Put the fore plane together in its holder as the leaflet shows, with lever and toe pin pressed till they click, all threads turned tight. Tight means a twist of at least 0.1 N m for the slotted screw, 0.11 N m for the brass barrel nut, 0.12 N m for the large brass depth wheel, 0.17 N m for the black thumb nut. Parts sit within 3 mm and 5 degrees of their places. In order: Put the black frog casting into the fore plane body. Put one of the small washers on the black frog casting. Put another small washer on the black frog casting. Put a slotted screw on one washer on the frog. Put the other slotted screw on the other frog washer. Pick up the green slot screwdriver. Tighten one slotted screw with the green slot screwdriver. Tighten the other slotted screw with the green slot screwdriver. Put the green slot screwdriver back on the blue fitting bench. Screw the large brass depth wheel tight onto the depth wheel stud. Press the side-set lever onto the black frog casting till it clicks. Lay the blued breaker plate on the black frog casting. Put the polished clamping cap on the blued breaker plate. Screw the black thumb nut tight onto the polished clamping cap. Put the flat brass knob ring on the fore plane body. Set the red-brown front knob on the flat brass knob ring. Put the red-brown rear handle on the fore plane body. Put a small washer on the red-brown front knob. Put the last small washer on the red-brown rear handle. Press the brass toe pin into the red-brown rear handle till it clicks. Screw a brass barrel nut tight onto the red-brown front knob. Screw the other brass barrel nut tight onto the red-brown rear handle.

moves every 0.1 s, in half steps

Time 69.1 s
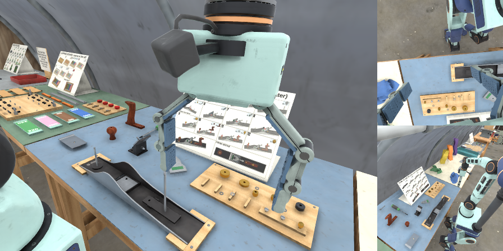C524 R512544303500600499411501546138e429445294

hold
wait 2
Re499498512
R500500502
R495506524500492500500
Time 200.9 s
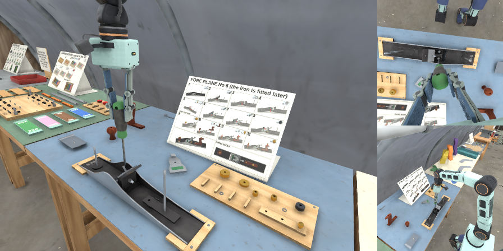C524 R458549380500600500402500521031e390450331

R500500502500468500500
R500498500500490500500
R500500500
hold
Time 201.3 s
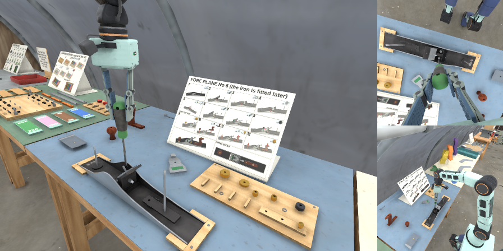C524 R458549380500600500401500511031e390450330

hold
hold
R501508494500508500500
R499516488500516500500
R499516492500512500500
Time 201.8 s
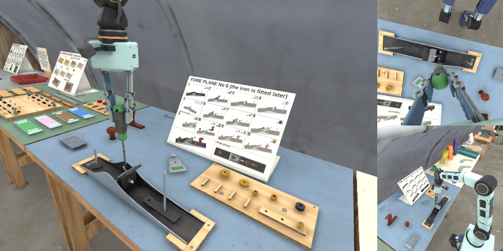C524 R458551378500600500402500518031e390450330

R500510498
R500510500
R500512500
hold
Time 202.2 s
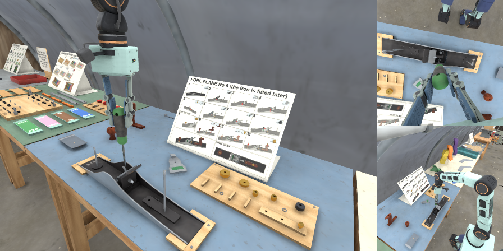C524 R458553378500600500402500519031e391451331

hold
R500500500
R500496500
hold
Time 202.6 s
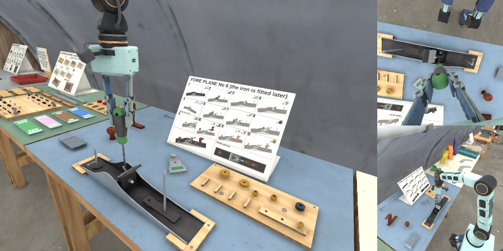C524 R458553378500600500402500519031e391451331

R500498500
R500504500
R500510500
hold
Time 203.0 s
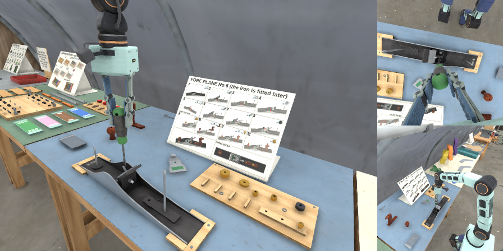C524 R458553378500600500402500519031e391451331

hold
R500500500
R500496500
hold
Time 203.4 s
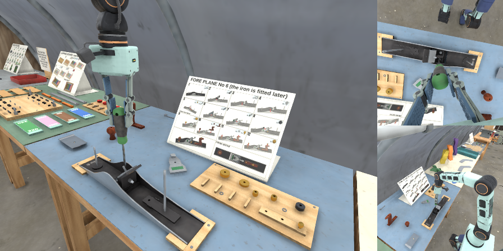C524 R458553378500600500402500519031e391451331

R500498502
R500504502
R500510500
hold
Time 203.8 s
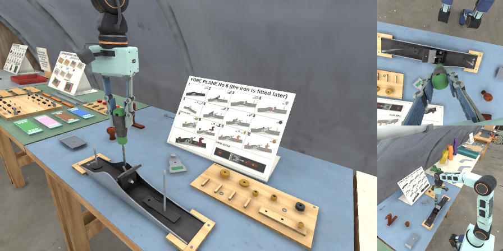C524 R458553378500600500402500519031e391451331

hold
R504504500500544500500
R506504499500588500500
R506504497500604502500
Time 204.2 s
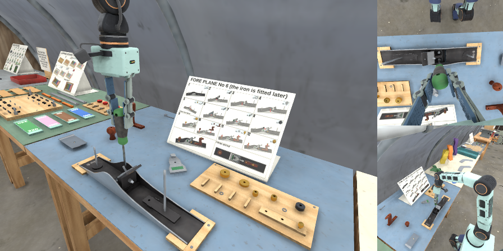C524 R458553378500600500413500549031e391451332

R506504497500606500500
R504504497498606500500
R505504495498602500500
R503504492500602502500
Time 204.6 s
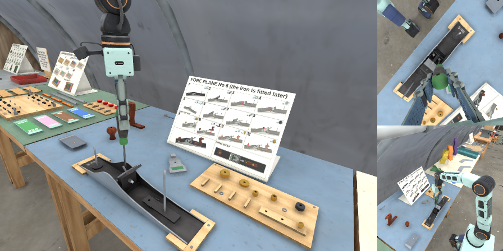C524 R460553378500600500474500596031e390451334

R503504492500606500500e490502515
R499504494498606500500
R499504494498604500500
R499504492500604502500
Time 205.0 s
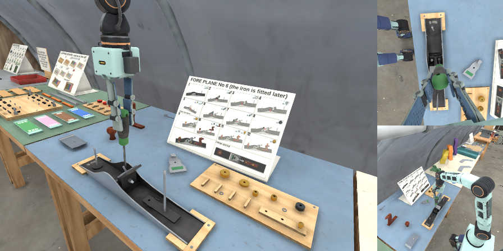C524 R460553376500600500551500586031e388451336

R497504494500604502500
R495504495498604500500
R492504497498604500500
R494504497500604502500
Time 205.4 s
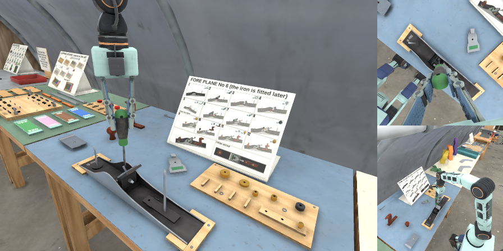C524 R459553375500600500597500525031e386451337

R494506497500598502500
R494504499500562500500
R498504502500524500500
hold
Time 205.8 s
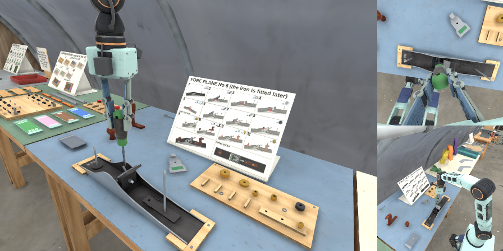C524 R458553374500600500598500478031e384451338

R500504500
hold
R500498502500496500500
R502492502500486500500
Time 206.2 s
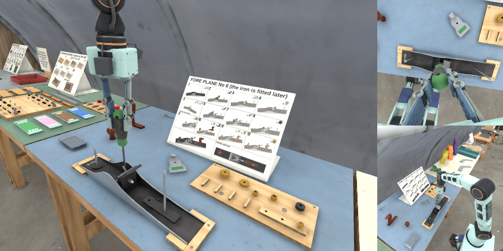C524 R458553374500600500598500479031e384451338

R504490502500446500500
R506492503502406500500
R508496503500386500500
R505500505500384498500
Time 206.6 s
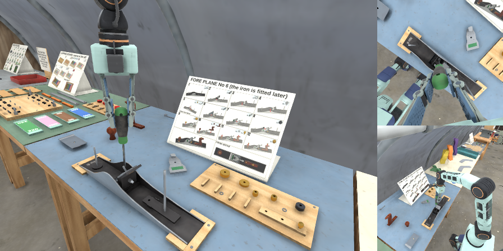C524 R459552375500600500592501539031e386451337

R503500506502384498500
R503500506502384498500
R501500508500384500500
R499500508500382500500
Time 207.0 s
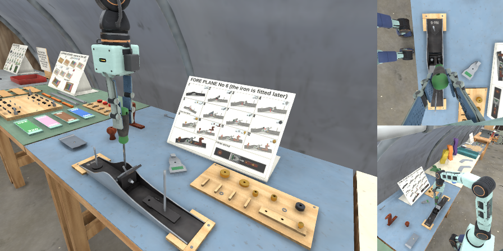C524 R460552376500600500527500596031e389451335

R497500508500386500500
R497500506502384498500
R495500505502386498500
R493500505500382500500
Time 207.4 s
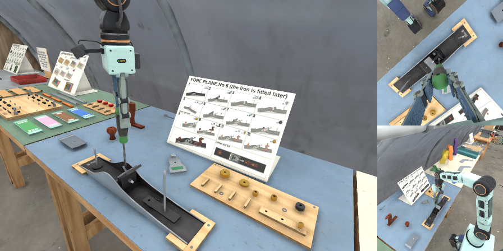C524 R459552378500600500452500588031e390451332

R494500503500384500500
R494500501500390500500
R494500499500432500500
R498502500500474500500
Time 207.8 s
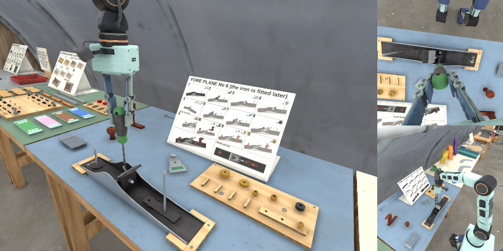C524 R458552378500600500403500525031e391451331

R500508500
R500510500
R500508500
hold
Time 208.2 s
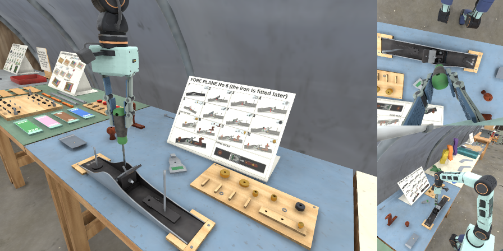C524 R458553378500600500402500519031e391451331

hold
R500500500
R500494500
hold
R500500500
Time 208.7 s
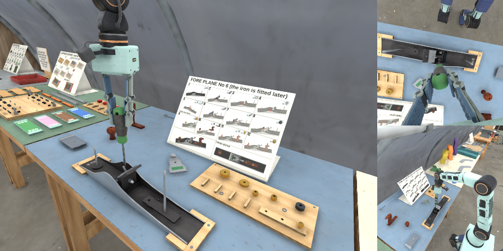C524 R458552378500600500402500520031e391451331

R500508502
R500510502
R500506500
hold
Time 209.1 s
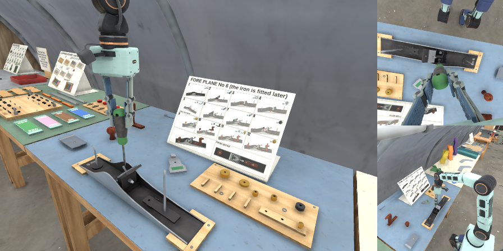C524 R458553379500600500402500520031e391451331

hold
R502504498500544500500
R504504498500588500500
R506504499500600500500
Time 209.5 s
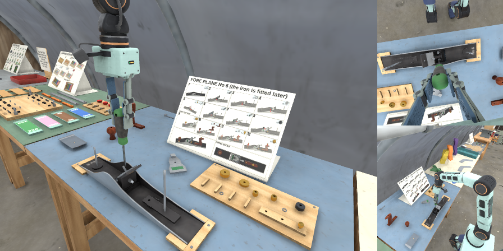C524 R459553378500600500418500558031e391451332

R506504497500604500500e494504517
R507504495500606502500
R505504495498606500500
R503504494498606500500
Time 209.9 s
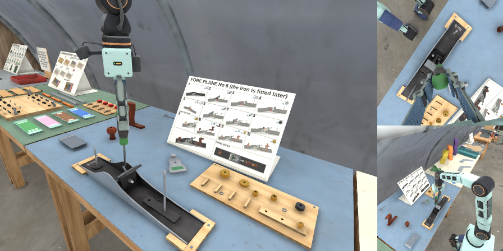C524 R460553377500600500484500599031e390452335

R501504494498606500500
R501504494500604502500
R499504492500606502500
R497504494500606500500
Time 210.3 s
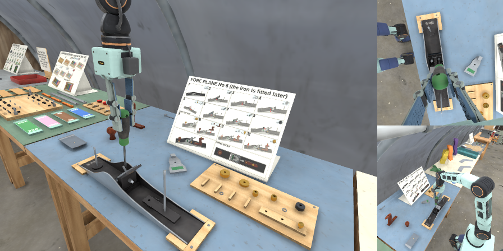C524 R460553376500600500550500586031e388452336

R495504495498606500500
R495504495498604502500
R495504495500606502500
R492504497500606502500
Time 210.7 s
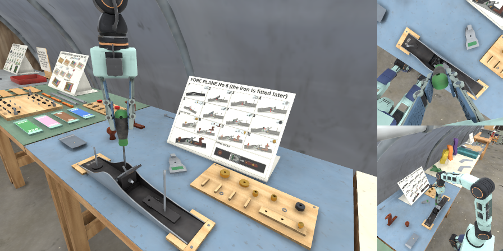C524 R459553375500600500597500525031e386452338

R492504499500598502500
R496498500500556502500
R498492502500508500500
R504490502500452500500
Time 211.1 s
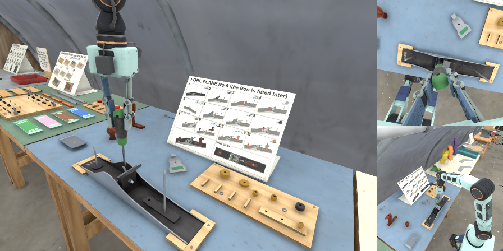C524 R458553374500600500599500483031e384452338

R506494503502406500500
R508498503502388500500
R505498505500384498500
R505498507500384498500
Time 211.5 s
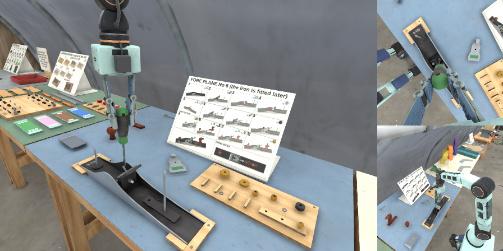C524 R459552376500600500575500567031e387451336

R503500506502384498500
R501500506502382500500
R499500508500382500500
R497500508500384498500
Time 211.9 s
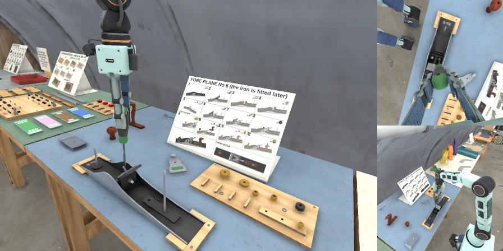C524 R460552377500600500494500600031e389451334

R497500508500382498500
R495500505500386500500
R493500505500384500500
R494500503502384500500
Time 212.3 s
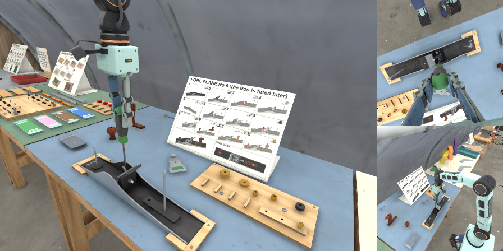C524 R459552378500600500426500567031e390451332

R492500501502392500500
R494502499500430500500
R498502500500474500500
R500506500500494500500
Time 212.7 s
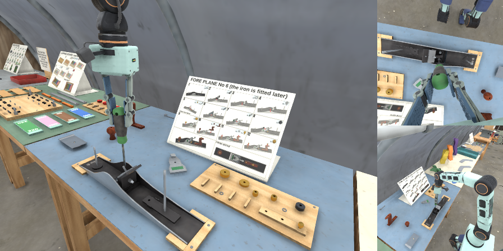C524 R458553378500600500402500520031e391451331

R500510500
hold
R500504500
R500504500500500500500
hold
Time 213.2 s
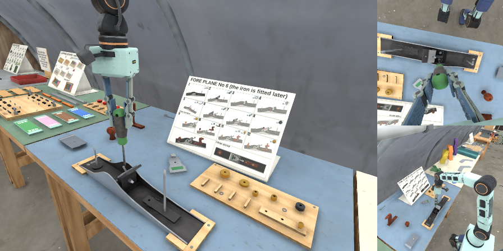C524 R458553378500600500402500520031e391451331

R500504500500508500500
R504504498500544500500
R506504499500582500500e494502515
R506504499498602500500
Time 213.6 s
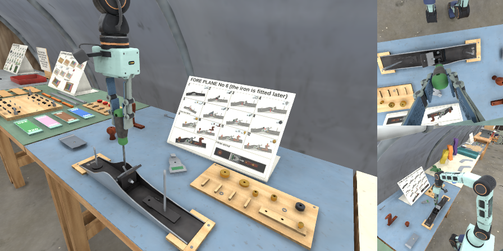C524 R458553378500600500413500549031e391451332

R506504499498606500500
R507504495500606500500
R505504493500606500500
R503504494498604500500
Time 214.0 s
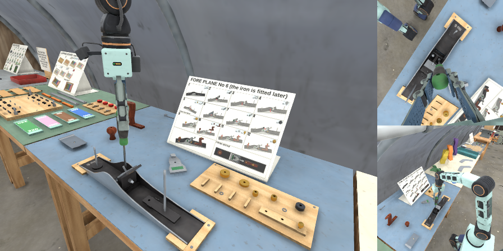C524 R460554377500600500475500597031e390451335

R501504494498604502500
R501504492500604502500
R499504492500606502500
R497504494498606502500
